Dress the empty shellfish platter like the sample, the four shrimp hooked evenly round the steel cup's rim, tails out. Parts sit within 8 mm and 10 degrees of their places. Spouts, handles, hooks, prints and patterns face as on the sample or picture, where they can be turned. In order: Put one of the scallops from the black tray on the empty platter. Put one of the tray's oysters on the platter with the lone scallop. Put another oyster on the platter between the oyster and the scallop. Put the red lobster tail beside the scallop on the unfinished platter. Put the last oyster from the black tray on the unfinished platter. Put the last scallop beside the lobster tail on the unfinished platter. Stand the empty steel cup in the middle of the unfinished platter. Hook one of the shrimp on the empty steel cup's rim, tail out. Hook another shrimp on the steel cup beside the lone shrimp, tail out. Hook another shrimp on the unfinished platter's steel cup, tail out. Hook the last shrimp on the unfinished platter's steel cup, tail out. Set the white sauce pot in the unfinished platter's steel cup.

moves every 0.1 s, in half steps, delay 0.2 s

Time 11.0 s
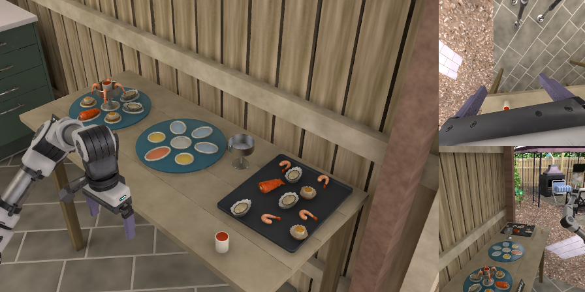C536 R437688438500600499421501562110e389674501

hold
R500496500
R500488500e500488500
R500474500e500474500
R500464500e500462500
R500454500e501458498
R500448500e501454496
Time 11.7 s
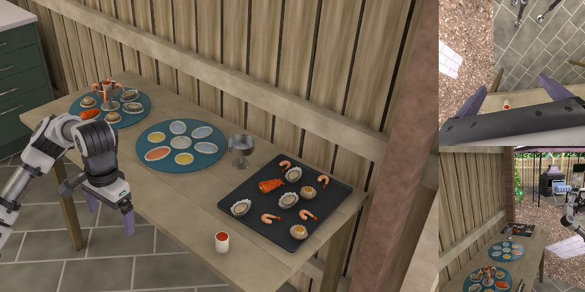C536 R437683438500600499421501562110e389669501

R500454500e499456497
R500460500e500460500
R500462500e500460500
R500460500e500460500
R500462500e500460500
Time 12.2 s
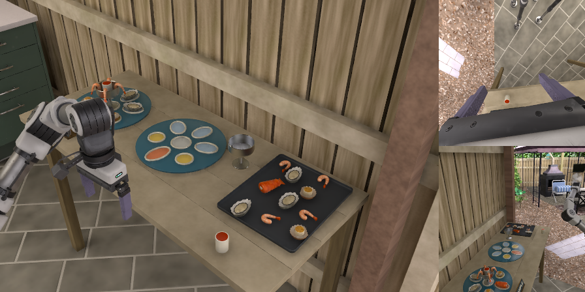C536 R437671438500600499421501562110e389659500

R500462500e500462500
R500464500e502462501
R500460500e502460501
R500458500e500458500
R500458500e500458500
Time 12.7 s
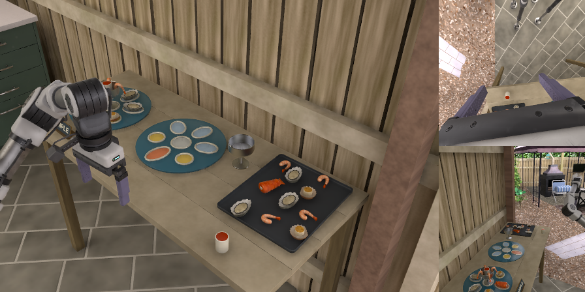C536 R437661438500600499421501562110e389648500

R500458500e500458500
R500460500e500458500
R500466500e501462503
R500476500e499468504
hold
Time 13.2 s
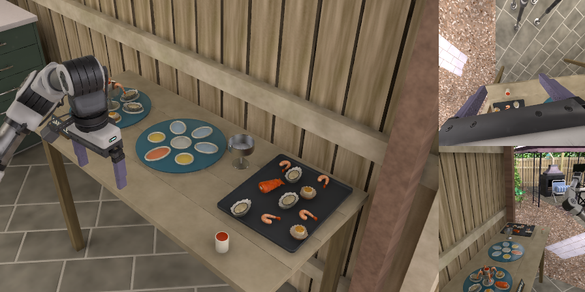C536 R437649438500600499421501562110e389637500

R500498500
hold
hold
hold
hold
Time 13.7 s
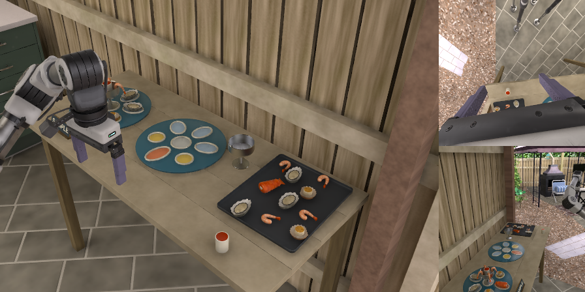C536 R437647438500600499421501562110e389633501

B504499500
B512496500
B521492500
B531489500
B540486500
B547483500
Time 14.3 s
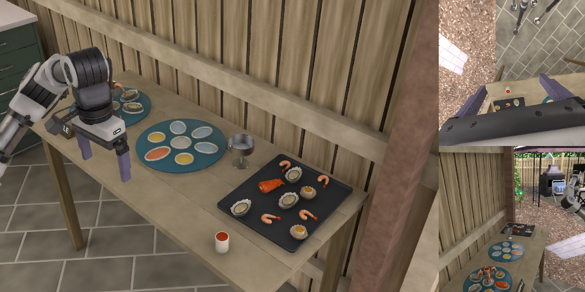C536 R441647440500600499421501562110e393633504

B553481500
B558479500
B561478500
B563477500
B563477500
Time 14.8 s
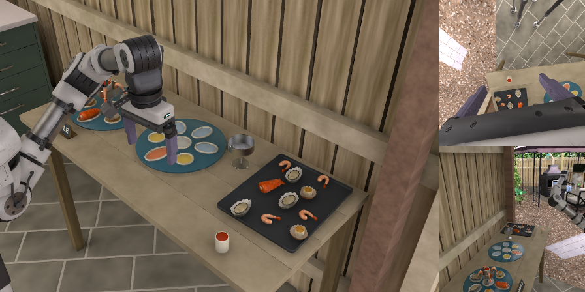C536 R465647456500600499421501562110e417633519

B562478500
B559479499
B554481499
B549483500
B542485500
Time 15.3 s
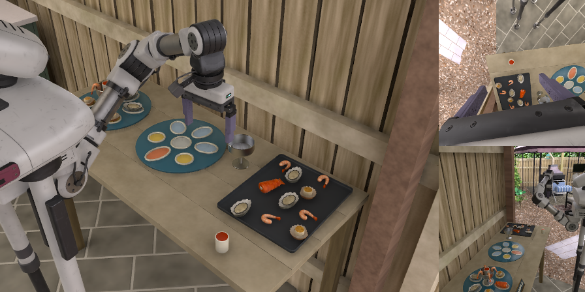C536 R496647475500600499422501562110e447633538

B534488500
B525491500
B515494500
B506498500
hold
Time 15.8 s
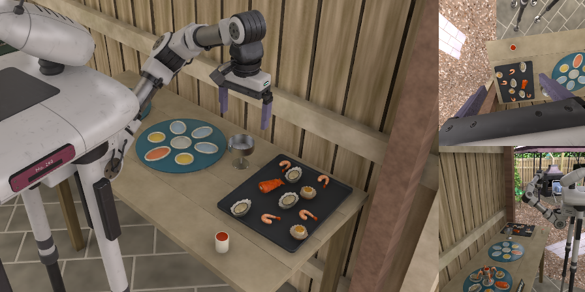C536 R515647487500600499422501562110e466633550

hold
hold
hold
R504508501500502500460
R507518500500504500460
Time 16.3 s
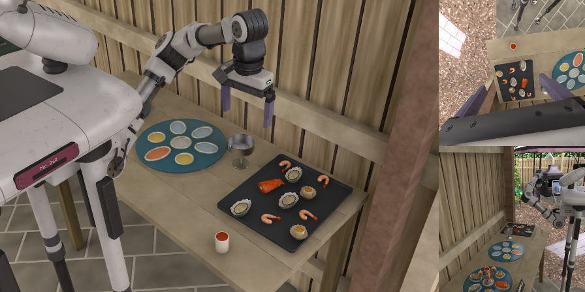C536 R516647488500600499422501562110e468633551

R519544500500510500460
R531570501500518500500
R538588501500522500500
R540594500500524500469
R542596501500524500500
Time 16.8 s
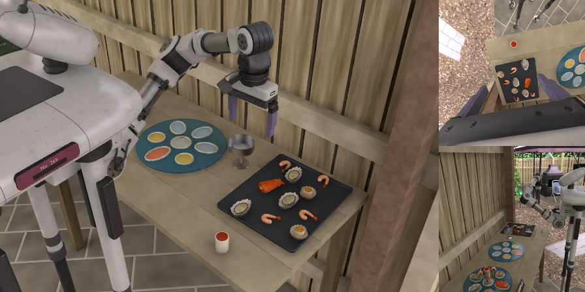C536 R520656488500600499427501568097e471638553

R542596501500524500500
R542598501500524500500
R543598500500524500500
R542596498500524500500e519546503
R542596501500524500500e509522501
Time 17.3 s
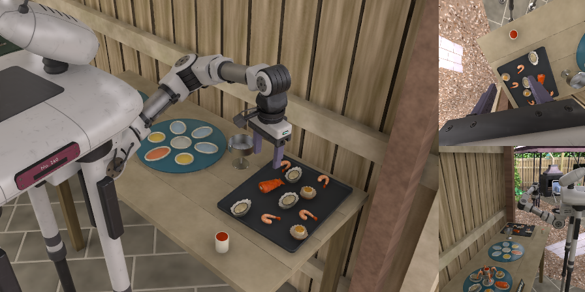C536 R533686488499600500446500584066e481657556

R542596501498524499500e510524499
R542594501499524497500e518542498
R542596501501524498500
R542596501500522500500
R542596501500522500500
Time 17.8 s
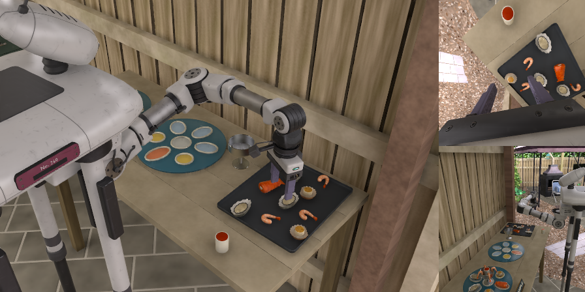C536 R544710489500600500464500593066e484665556

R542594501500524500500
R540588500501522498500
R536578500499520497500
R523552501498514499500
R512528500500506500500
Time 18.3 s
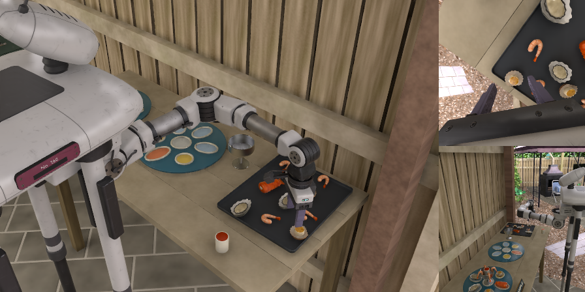C536 R556738489499600500487500599066e491681551

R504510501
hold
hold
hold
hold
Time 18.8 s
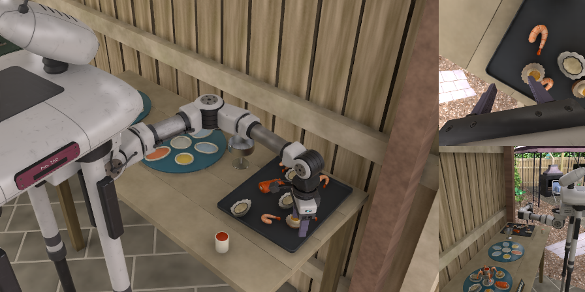C536 R559744489500600500492500600066e492683551

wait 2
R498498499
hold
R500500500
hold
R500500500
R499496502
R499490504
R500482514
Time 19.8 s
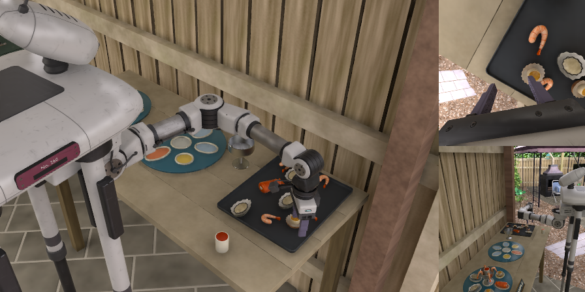C536 R559743489500600500491500600066e492683551

R500478522
R500482526
R499492528
R500504529
R500512529
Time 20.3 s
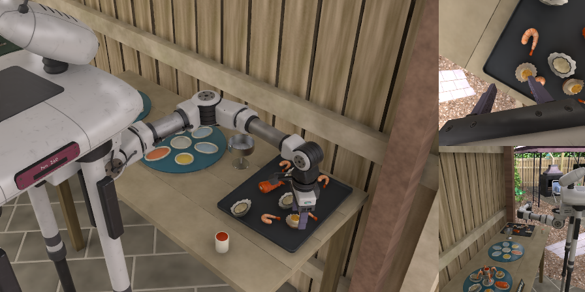C536 R558739493500600500491500600066e490681553

R499516528
R498516525
R499510516499500497500
R500506507
R501502503500500500500
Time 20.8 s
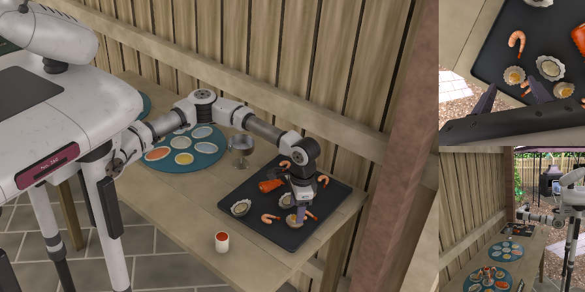C536 R558742501500600500491500600066e487682557

hold
hold
hold
R500508500
R500520500
R500528500
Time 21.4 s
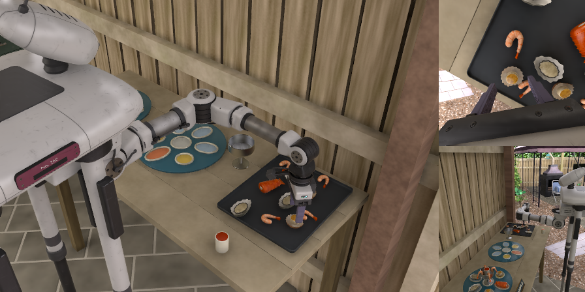C536 R558743502500600500491500600066e486682558

R500530500
R500528500
R500524500500500500497
R500520500
R500514500
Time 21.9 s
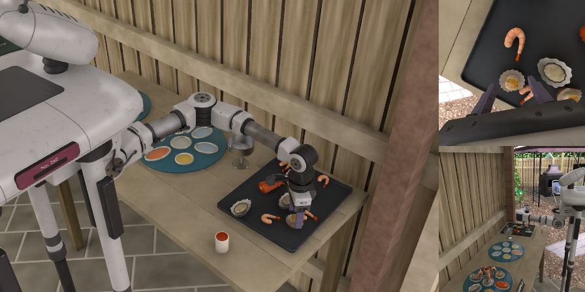C536 R558749502500600500491500600066e486686558

R500506500500498500497
hold
R500500500500500500497
hold
R500500500500500500497
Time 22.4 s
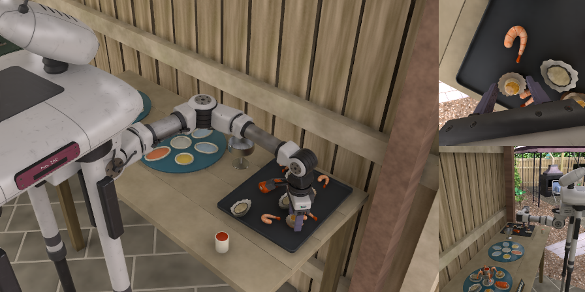C536 R558752502500600500490500600060e487687558

hold
R500500500500500500497
hold
hold
R500492500
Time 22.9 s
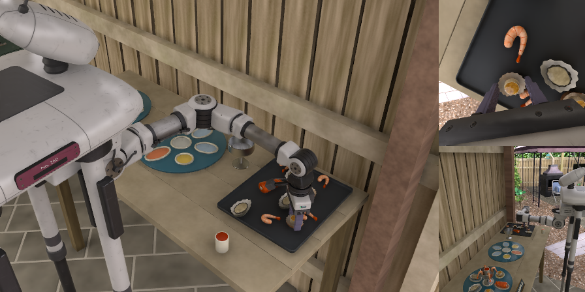C536 R558752502500600500491500600053e487687558

R500482500
R500460500
R495440504500498500500
R479438517502490501500
R461450534502480501500
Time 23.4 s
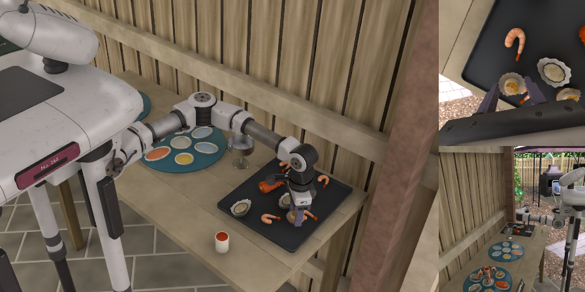C536 R558746502500600500491500600052e486685558

R441472554500468500500
R425488568500460500500
R414498573499456502500e407502569
R412500576499454502500
R412500576499454502500
